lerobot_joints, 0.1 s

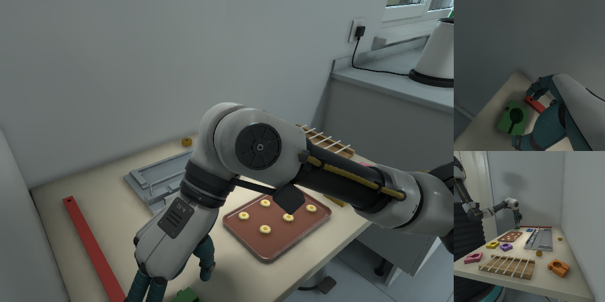R joints 8 8 107 32 -86 -37, 451 -197 61, 0 0 -100, 72 69 0, 71, tips 15 4 124, 24 90 125, 6 90 125, -10 40 66, -21 39 59. Torso joints 426. Base. Camera 406 30 425, -4 -85 -53, -100 3 2
{"j1.pos": 8.3, "j2.pos": 8.4, "j3.pos": 107.1, "j4.pos": 32.5, "j5.pos": -86.0, "j6.pos": -36.9, "grip.pos": 74, "thumb_x.pos": 15.0, "thumb_y.pos": 3.8, "thumb_z.pos": 124.3, "index_x.pos": 23.7, "index_y.pos": 89.9, "index_z.pos": 125.3, "middle_x.pos": 6.0, "middle_y.pos": 90.3, "middle_z.pos": 125.4, "ring_x.pos": -9.7, "ring_y.pos": 40.4, "ring_z.pos": 66.4, "little_x.pos": -20.9, "little_y.pos": 39.4, "little_z.pos": 59.3, "t1.pos": 425.7, "forward.pos": 0.0, "left.pos": 0.0, "turn_left.pos": 0.0}

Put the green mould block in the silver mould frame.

{"j1.pos": 7.5, "j2.pos": 8.0, "j3.pos": 104.4, "j4.pos": 32.1, "j5.pos": -82.9, "j6.pos": -38.7, "grip.pos": 74, "thumb_x.pos": 15.0, "thumb_y.pos": 3.5, "thumb_z.pos": 124.3, "index_x.pos": 22.9, "index_y.pos": 89.6, "index_z.pos": 125.2, "middle_x.pos": 6.0, "middle_y.pos": 90.1, "middle_z.pos": 125.4, "ring_x.pos": -9.8, "ring_y.pos": 40.5, "ring_z.pos": 66.2, "little_x.pos": -21.5, "little_y.pos": 39.6, "little_z.pos": 59.0, "t1.pos": 425.8, "forward.pos": 0.0, "left.pos": 0.0, "turn_left.pos": 0.0}
